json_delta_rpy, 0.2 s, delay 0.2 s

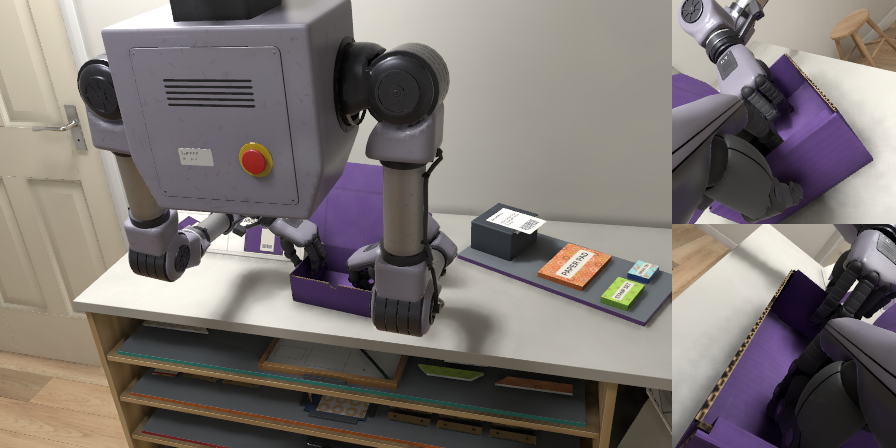R 346 -36 13, 2 9 -100, 19 98 10, 0, tips 21 44 80, 20 38 120, 5 44 74, -11 40 66, -27 37 59. L 380 102 42, 5 -19 -98, 14 97 -18, 10, tips 15 -35 124, 22 -61 124, 5 -60 123, -12 -46 60, -28 -40 51. Base. Camera -794 -418 829, 83 31 -47, 31 -95 -9

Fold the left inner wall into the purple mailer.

{"right": {"index": {"index_x": 0.0, "index_y": 1.4, "index_z": 1.3}}, "left": {"position": {"x": 0.4, "y": 0.4, "z": -0.6}, "rotation": {"roll": 1.9, "pitch": -1.0, "yaw": 0.1}, "grip": 0.00}}
